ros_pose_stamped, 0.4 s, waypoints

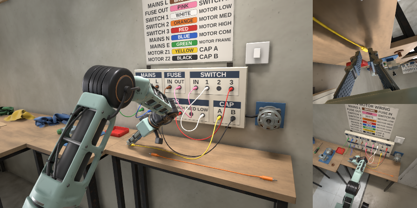R 600 203 32, 12 76 -64, -99 14 -1, 22. Base. Camera -86 -352 412, 83 50 -23, 50 -86 -6
pose: {position: {x: 0.6000, y: 0.2025, z: 0.0317}, orientation: {x: -0.593, y: 0.684, z: 0.275, w: 0.323}}
gripper: {position: 0.0220}
base: {forward: 0.0000, left: 0.0000, turn_left: 0.000}

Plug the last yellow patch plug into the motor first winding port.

pose: {position: {x: 0.6000, y: 0.2025, z: 0.0207}, orientation: {x: -0.593, y: 0.684, z: 0.275, w: 0.323}}
base: {forward: 0.0002, left: 0.0000, turn_left: 0.000}
